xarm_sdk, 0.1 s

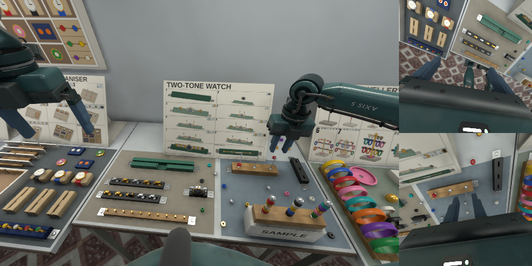R 444 -312 125, 0 0 -100, -20 -98 0, 29. L 403 259 289, 1 0 -100, 0 -100 0, 110. Base. Camera 114 -10 494, 76 -9 -64, -11 -99 0
right.set_servo_cartesian([443.6, -312.2, 124.8, -180.0, 0.1, -11.6])
right.set_gripper_position(226)
left.set_servo_cartesian([402.8, 259.2, 289.3, -179.8, -0.4, 0.1])
left.set_gripper_position(850)
base.move(0.0, 0.0, 0.0)

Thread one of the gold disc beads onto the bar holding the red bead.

right.set_servo_cartesian([453.6, -365.1, 123.8, -180.2, 0.2, -11.7])
left.set_servo_cartesian([402.9, 259.2, 289.3, -179.8, -0.4, 0.1])
base.move(-0.2, 0.1, 0.0)
